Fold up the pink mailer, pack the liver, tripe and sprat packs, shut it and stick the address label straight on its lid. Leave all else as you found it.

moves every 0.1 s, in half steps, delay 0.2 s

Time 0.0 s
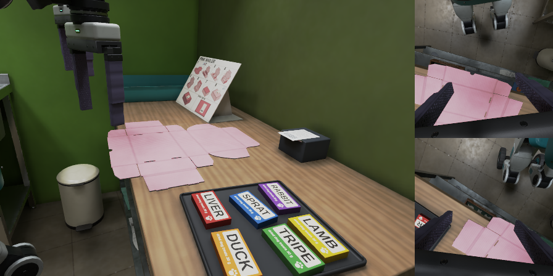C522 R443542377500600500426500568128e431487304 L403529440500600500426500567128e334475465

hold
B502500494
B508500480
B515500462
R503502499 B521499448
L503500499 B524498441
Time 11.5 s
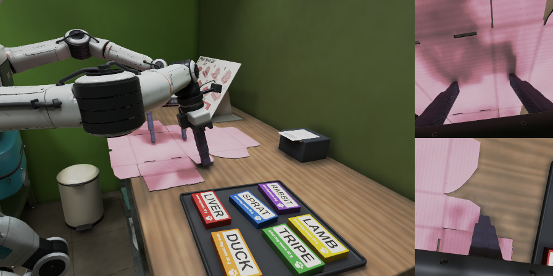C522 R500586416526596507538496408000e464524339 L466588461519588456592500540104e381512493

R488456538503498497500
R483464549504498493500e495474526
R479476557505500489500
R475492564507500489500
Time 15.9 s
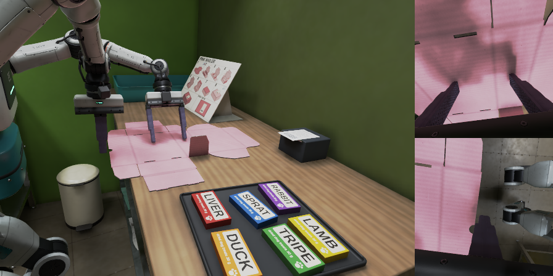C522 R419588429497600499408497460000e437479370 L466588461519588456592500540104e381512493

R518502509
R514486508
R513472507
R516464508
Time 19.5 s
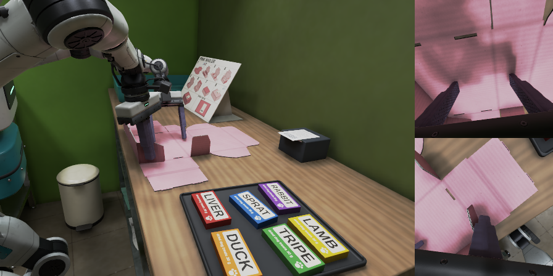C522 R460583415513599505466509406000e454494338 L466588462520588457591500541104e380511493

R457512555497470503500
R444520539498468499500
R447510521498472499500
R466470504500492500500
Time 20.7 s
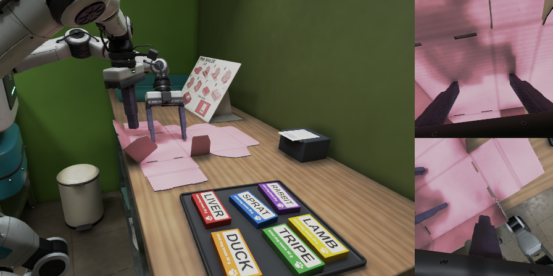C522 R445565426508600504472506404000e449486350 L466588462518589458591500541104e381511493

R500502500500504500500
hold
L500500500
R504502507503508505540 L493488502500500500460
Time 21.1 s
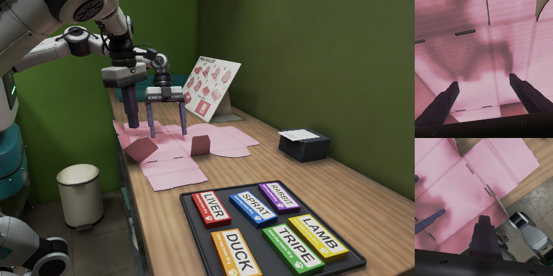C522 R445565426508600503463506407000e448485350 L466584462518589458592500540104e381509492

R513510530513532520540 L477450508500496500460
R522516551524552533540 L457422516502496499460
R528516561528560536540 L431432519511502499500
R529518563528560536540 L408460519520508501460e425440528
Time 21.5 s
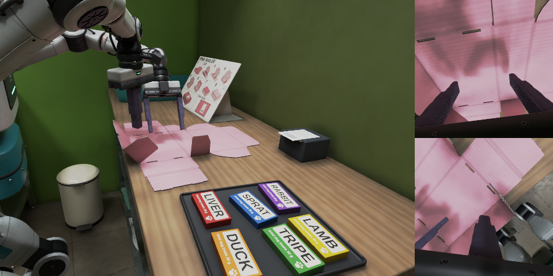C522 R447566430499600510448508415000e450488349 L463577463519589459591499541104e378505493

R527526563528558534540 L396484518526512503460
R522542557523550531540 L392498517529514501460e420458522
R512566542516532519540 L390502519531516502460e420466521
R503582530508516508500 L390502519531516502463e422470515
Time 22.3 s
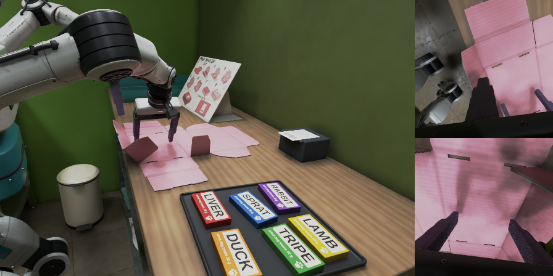C522 R454587449480589541409500458105e460506350 L418569471517598493597485522000e342485504

R501538490 L451554514516508502500e486516513
L499584512506506502500e529538522
L531580514504512499500e548542521
L550558521507520498500e547544518
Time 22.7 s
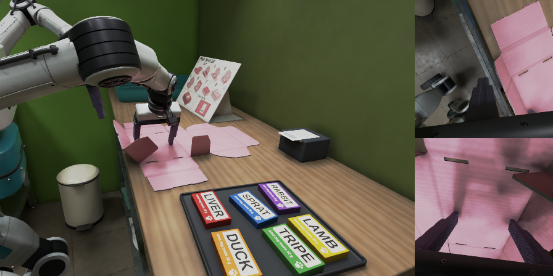C522 R454589449480588543409500458105e461508349 L403577474517598508598482511000e331485507

L564530531509526496500e537540516
L569508537509530496500e529526508
L570494533506530500500e532512496
L571498523504530509500
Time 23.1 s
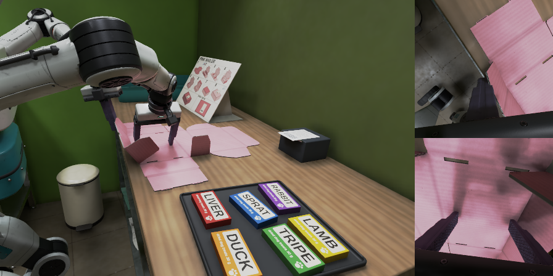C522 R454589449480588543409500458105e461508349 L414586479521597510598479494000e341495511

L568498507502532515500
L565496488500532516500
L558490468498532516500
L548492451498532514500
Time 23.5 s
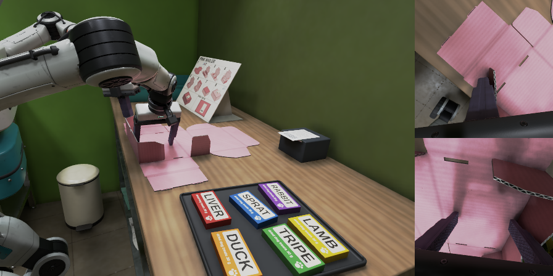C522 R454589449480588543409500458105e461508348 L428584482516598508595487471000e350497509

L533502438499532510500
L518510432501532504500
L497518433501532502500
L483510446501532502500
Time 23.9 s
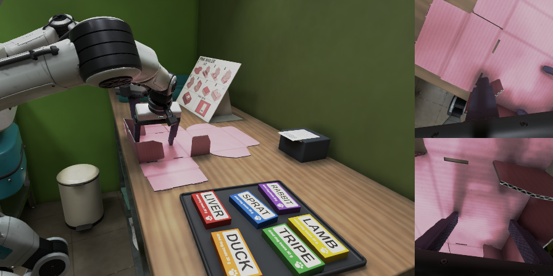C522 R454589449480588543409500458105e461508349 L436583470508600504586495448000e365499502

L480468474502528501500
L490430508502526499500
L510428540505526495500
L535448563510526492500e480484505
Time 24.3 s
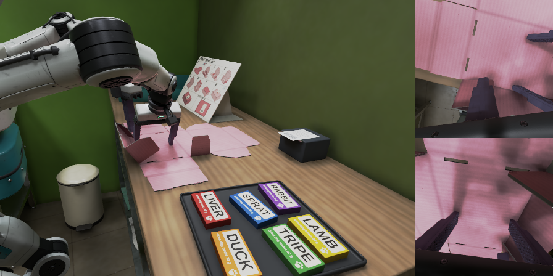C522 R454589449480588543409500458105e461508349 L433579461509600505571497430000e367498499

L555474576515524489500
L565494583516522486500
L568504588516522486500
L563506591514520487500
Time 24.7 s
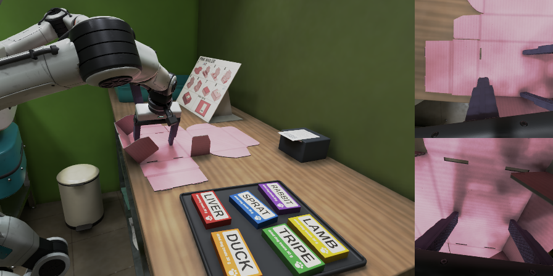C522 R454589449480588543409500458105e461508349 L441569475517598511556499417000e363495501

L554512595510516492500
L545518598505510497500
L534528598499504504500
L525544587498502508500
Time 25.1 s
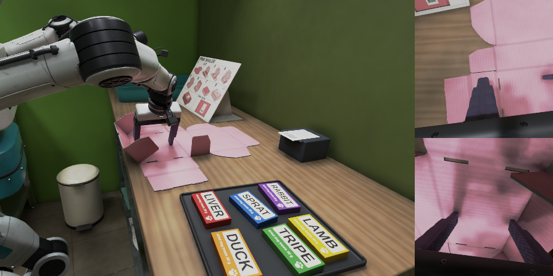C522 R454589449480588543409500458105e461508349 L453571495526595516545503411000e364500504

L517572554498500506500
L510582525
L506552508
L503518503
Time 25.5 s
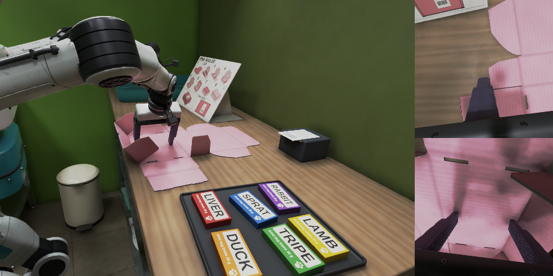C522 R454589449480588543409500458105e461508349 L458582511522597514543503410000e368510505

hold
hold
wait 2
L504504501
hold
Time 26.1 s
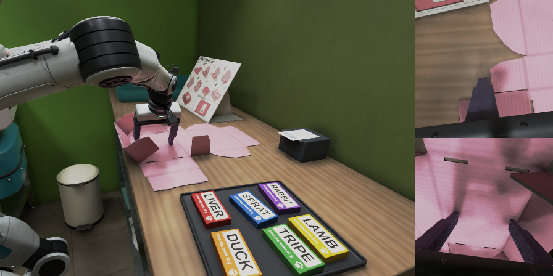C522 R454589449480588543409500458105e461508349 L458586511523596515544503410000e369513505

L504504501
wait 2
L504516501
L504528499
L508522492
L510508486
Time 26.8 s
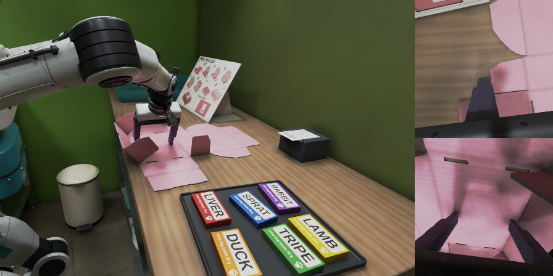C522 R454589449480588543409500458105e461508349 L458587511523596514544503410000e369513505

L509490488
L509476490
L510466486e505478489
L511462480
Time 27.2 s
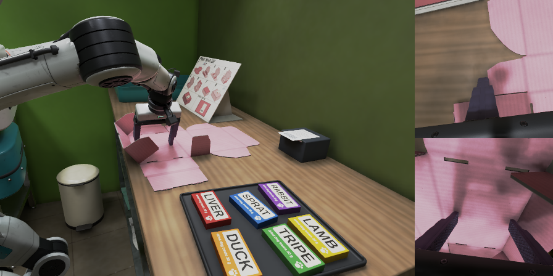C522 R454589449480588543409500458105e461508349 L459589510522596515544504410000e370514504

L516458471499502498500
L520458462499502496500
L525466451502502492500
L529480444503500488500
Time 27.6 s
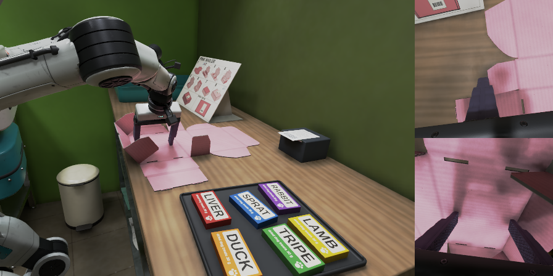C522 R454589449480588543409500458105e461508349 L460580508522596516544504410000e371509502

L533498436501500488500
L531504444503500488500
L528510447505500489500
L526520449505502489500
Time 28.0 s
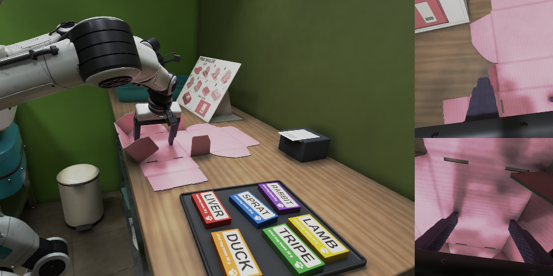C522 R454589449480588543409500458105e461508349 L465574496530594518544503410000e373505499

L525532453504502491500
L521542460502500492500
L516552471502500494500
L514548479502500494500
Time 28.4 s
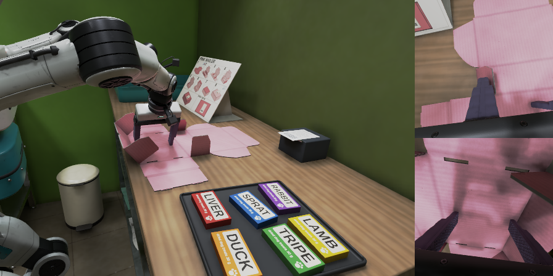C522 R454589449480588543409500458105e461508349 L470576486537591521544504410000e376504495

L510500484
L511446490e497472487
L517428521498500501500
L524440552495502505500
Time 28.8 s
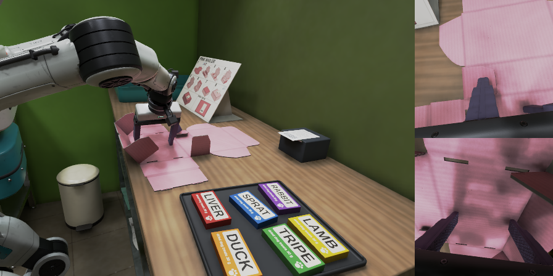C522 R454589449480588543409500458105e461508348 L473584479541588523544503410000e379506493

L527458577492502506500
L529478586494502507500
L524516566495502505500
L515548537
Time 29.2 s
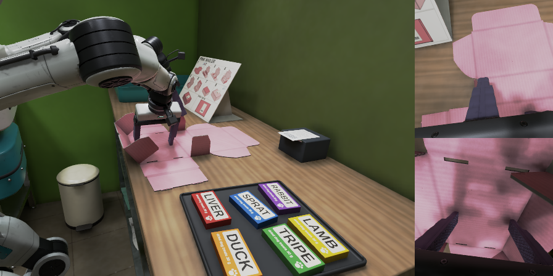C522 R454589449480588543409500458105e461508349 L477570489539590520543501410000e378505492

L503548513
L492528498
L486504492
L484488492
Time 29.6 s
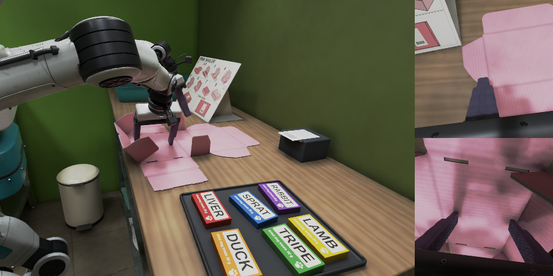C522 R454589449480588543409500458105e461508349 L480576498537591517542500409000e380511493

L482484491499500502500
L478486490
L469488484
L462488480499500502500
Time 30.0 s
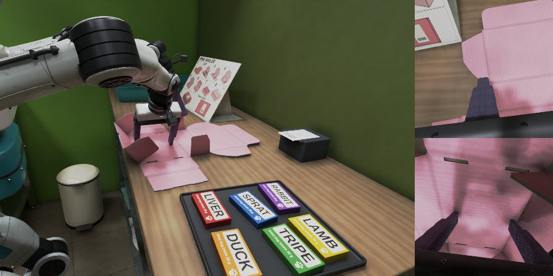C522 R454589449480588543409500458105e461508349 L477574496538591518543500409000e377508496

L456494478499500502500
L452502477500500500500
L453510475500500500500
L454516478500500500500e467482514
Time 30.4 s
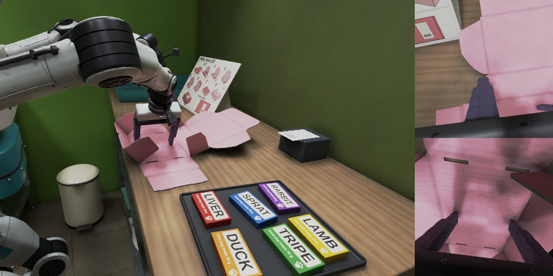C522 R454589449480588543409500458105e461508349 L470568493540590519543500409000e370502499

L456522480499500502500
L461524482499500502500
L473524483499500502500
L484524483
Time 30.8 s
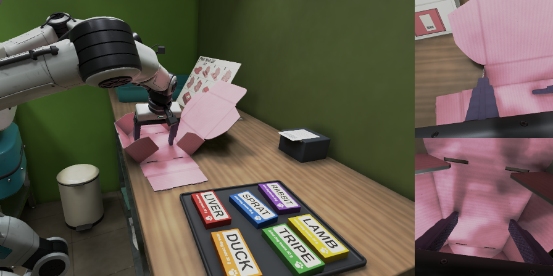C522 R454589449480588543409500458105e461508349 L460567489544588520542500409000e362498503

L489524485
L491526487499500502500
L490526489
L489528493
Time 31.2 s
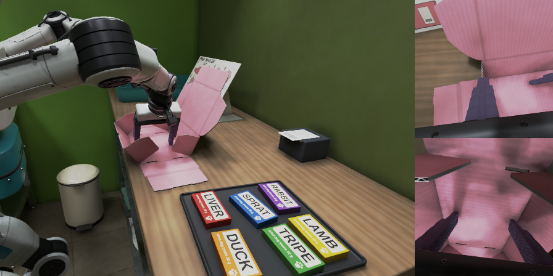C522 R454589449480588543409500458105e461508349 L455569485544587521543500410000e360497504

L493534496
L494540498
L496546499
L499548502
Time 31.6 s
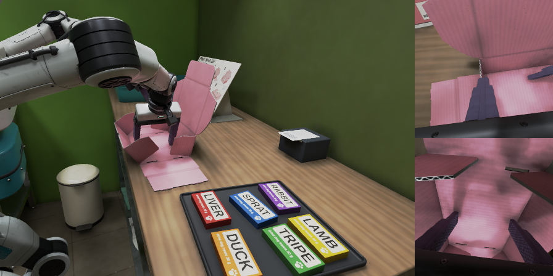C522 R454589449480588543409500458105e461508349 L453571483545587522543500410000e359496504

L507542506
hold
hold
R501498490494498498524
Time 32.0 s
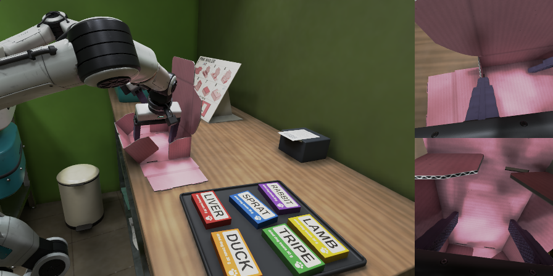C522 R454589449480588543409500458104e461509349 L450574481544587521543500410000e359497505

R504458486493498496500
R504420491494500492500
R500410484488500489500
R496432474482500483500
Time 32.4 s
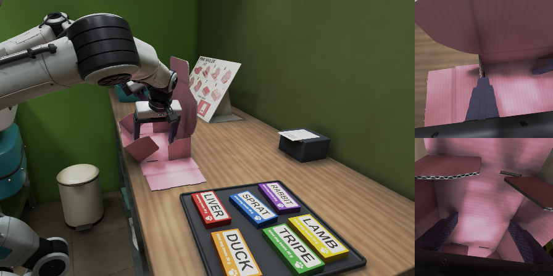C522 R455587448480589541409499458105e460506348 L451575482544587521543500410000e359498505

R496456466474502479500
R496470462471502476500
R497476458471502476500e457440522 L498514501
R495480441475502477500
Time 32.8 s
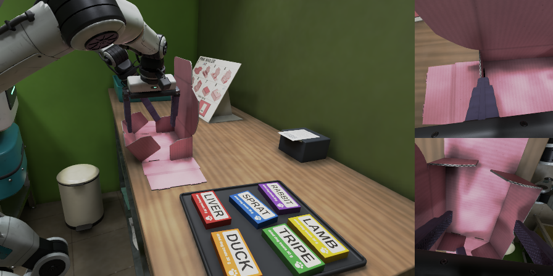C522 R454570442492595529409505458128e454493348 L452576482545587521543500409000e359498505

R491486423481502478500
R491506415489502485500
R496530420498500491500
R503556447501500496500
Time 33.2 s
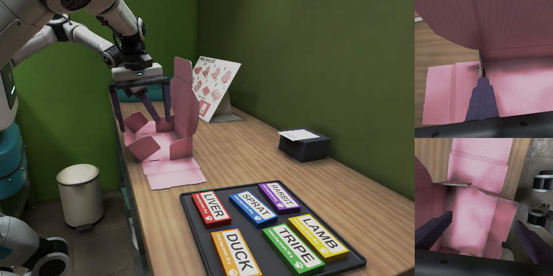C522 R453565429510599511410514458128e445481348 L452576482545587521542500409000e359498505

R513566481
R526540505
R535504515
R541486519
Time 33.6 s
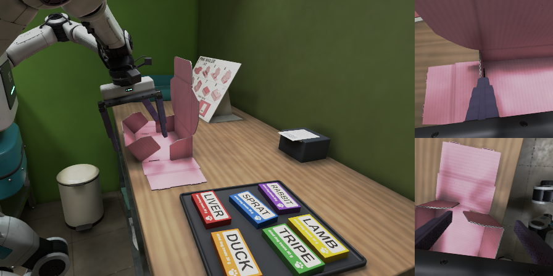C522 R453575417515598511411518459128e446482339 L452576482545587521542500409000e359498505

R541488519
R533502517497500505500
R522518512496500509500
R511530507
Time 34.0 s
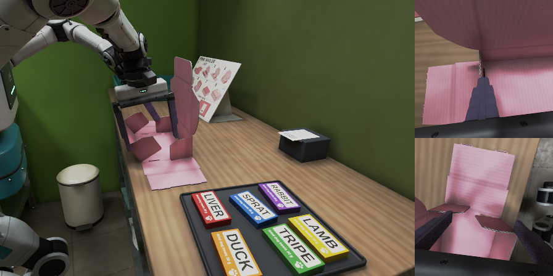C522 R461574420514598510411517459128e448485342 L452576482545587521542500409000e359498505

R500534500 L498512501
R499534498 L503502503
L511490505
L515478506
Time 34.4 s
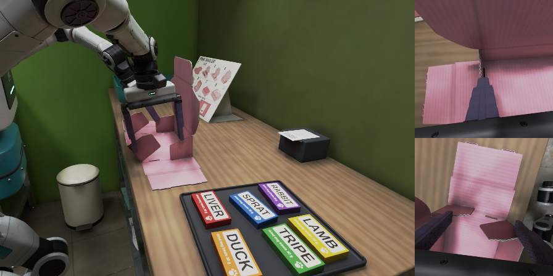C522 R464576422512599510410515459128e450487344 L451576482545587521542500409000e359498505

L513472507
L503462513499502504500e486484498
L487456526497500505500e474482504
L465474549495500511500
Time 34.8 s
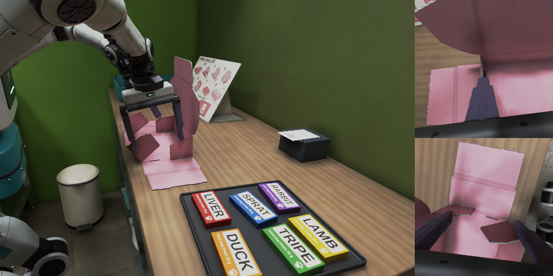C522 R464577422515598511411518459128e450487344 L453572483544587521542500409000e359497505

L447500569493500519500
L440514579493498521500
L438516579493498521500
L438516579493500521500
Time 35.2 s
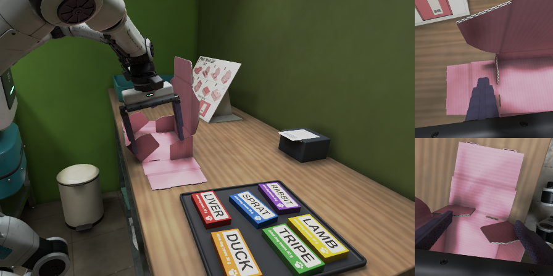C522 R464577422515598511411518459128e450487344 L445566493537591518542501409000e352497508

L438516579493500521500
L440520579494498521500e472512513
L443530574494498521500e479512511
L462556552496500515500
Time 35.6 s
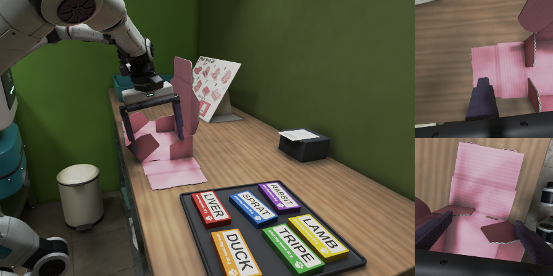C522 R464577422515598511411518459128e450487344 L431568510523597512542501409000e342502514

L480578528497500510500
L495554511
L501520504
hold
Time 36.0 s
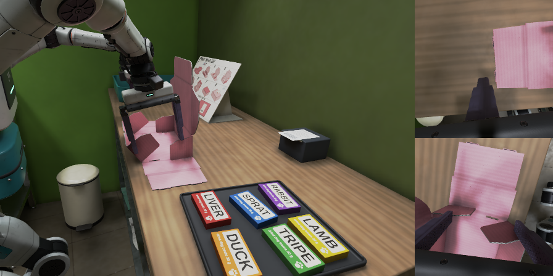C522 R464577422515598511411518459128e450487344 L422579521512599509542503409000e340506517

hold
L492498475486472505500
L478494451473444509500
L474492442470436511500
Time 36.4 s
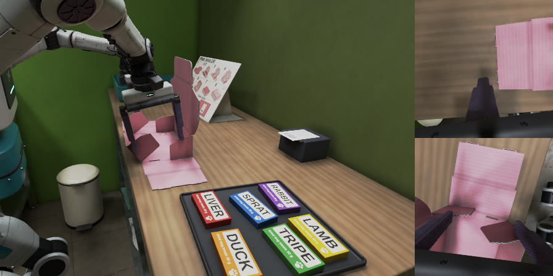C522 R464577422515598511411518459128e450487344 L421582522511599509543503410000e340507517

L476494442468436510500e490494499
L476494442468436512500
L476494442468436512500
L481492437468436510500
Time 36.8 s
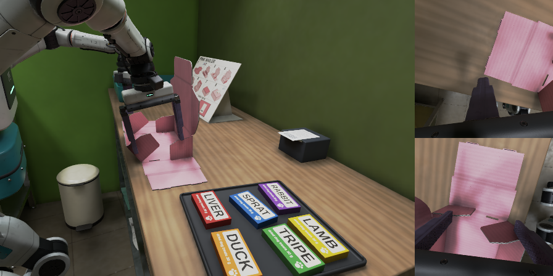C522 R464577422515598511411518459128e450487344 L416580510505599491578491438000e338506517

L485492430468436510500
L490492419468436512500
L498494406470440511500
L508496399475448510500e486492498
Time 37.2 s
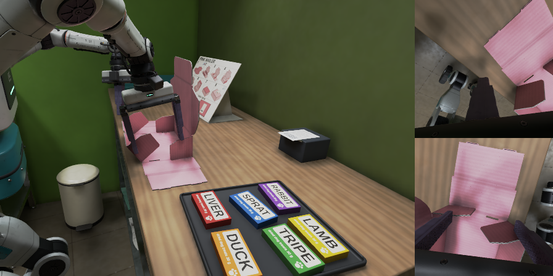C522 R464577422515598511411518459128e450487344 L411578495507595470598488485000e332507519

L517498395477458509500e503486495
L528500394484470506500
L536504396489480503500
L541506399493490502500
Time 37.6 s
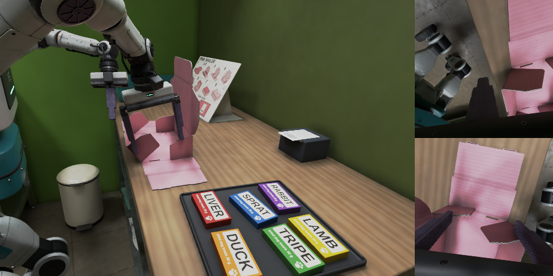C522 R464577422515598511411518459128e450487344 L411576473515589456596497526000e329506519

L545508400
L547508401
L549508401
L550508403
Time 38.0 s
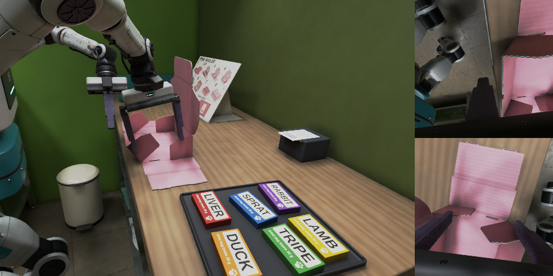C522 R464577422515598511411518459128e450487344 L419577450517587454593500536000e342501514

L550508410
L555508434
L553506462
L544498489
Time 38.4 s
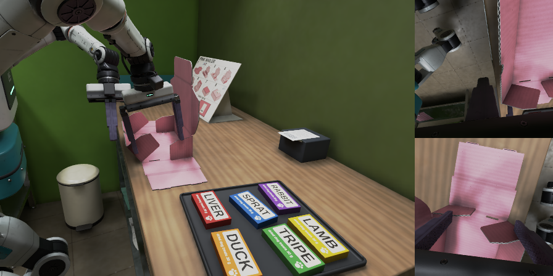C522 R464577422515598511411518459128e450487344 L429578429517587454594500535000e361497503

L535492507
L534490513
R497528497 L536492513
L540494514
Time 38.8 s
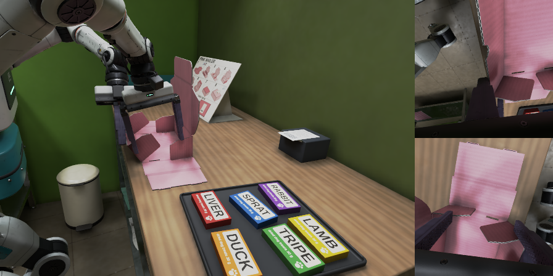C522 R464577422515598511411518459128e450487344 L437578424517587453594500535000e368498498

L538496514
L522502510
hold
hold
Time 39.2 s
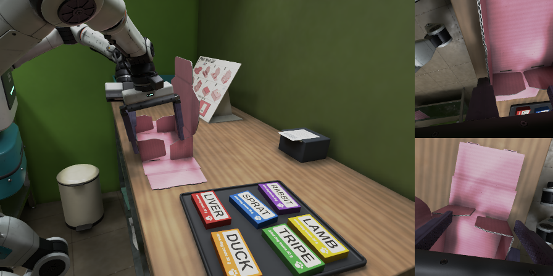C522 R465577422515598511411518459128e450487344 L444575426517587453594500535000e371500497

hold
L503502503
R497528495493498513489
R497528497493502513500
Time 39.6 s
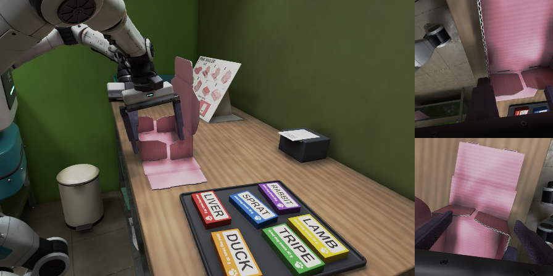C522 R464577422515598511411518459128e450487344 L445576427518587453594500535000e371500497

R498528499493508513500
R492530500493510513500
R494530500495510513500
R494530500495510513500
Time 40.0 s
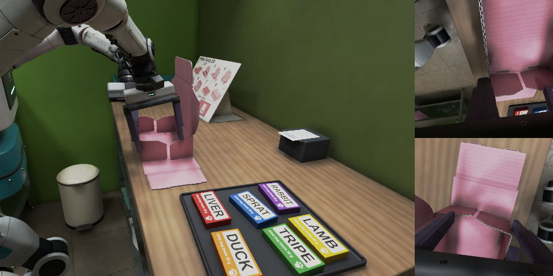C522 R465576423515598511410518461119e450486345 L445576427518587453594500535000e371500497

R495530503495512513500
L485502502
L466502505500502500500
L453502529
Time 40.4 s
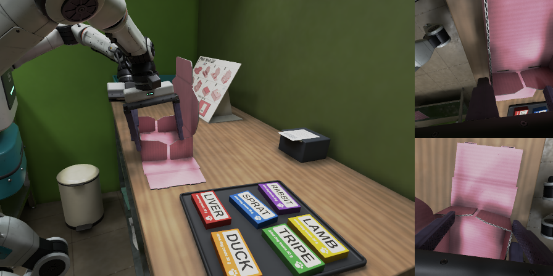C522 R465576425516598509407518468118e449486348 L445575427518587453594500535000e371500497

L447500559
L450500580
L453502591
L456502596
